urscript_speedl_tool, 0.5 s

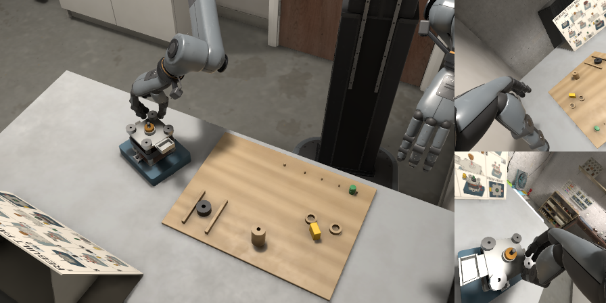R -219 919 892, 0 100 1, -98 0 20, 24, tips 17 26 123, 25 67 125, 6 67 124, -13 40 63. L 333 723 625, 0 100 0, 55 0 83, 96, tips 17 13 122, 29 -106 123, 6 -107 125, -18 -107 121. Base. Camera 1038, -3 77 64, 100 3 0

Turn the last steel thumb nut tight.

speedl(in_tool([0.002, 0.002, 0.000, -0.01, 0.01, -1.80]), a=5) # right
rq_move(197) # right
set_thumb([0.000, 0.000, 0.000]) # right
set_index([0.001, -0.008, 0.000]) # right
set_middle([0.000, -0.008, 0.000]) # right
set_ring([0.000, 0.001, 0.003]) # right
speedl(in_tool([0.000, 0.000, 0.000, 0.00, 0.00, 0.00]), a=5) # left
rq_move(0) # left
set_thumb([0.000, 0.000, 0.000]) # left
set_index([0.000, 0.000, 0.000]) # left
set_middle([0.000, 0.000, 0.000]) # left
set_ring([0.000, 0.000, 0.000]) # left
set_base([0.000, 0.000, -0.002])
